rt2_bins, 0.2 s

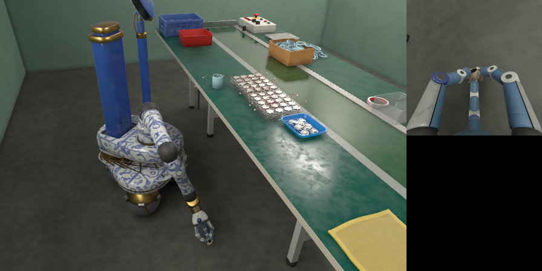R 541 -218 55, 62 -33 -71, -78 -19 -60, 21, tips 0 -16 147, 17 10 146, -16 10 147. Camera 971 -1217 1415, -36 76 -55, 90 44 2

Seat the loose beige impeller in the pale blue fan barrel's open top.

0 122 116 123 128 128 128 245 128 128 128 128 128 128 128 128 128
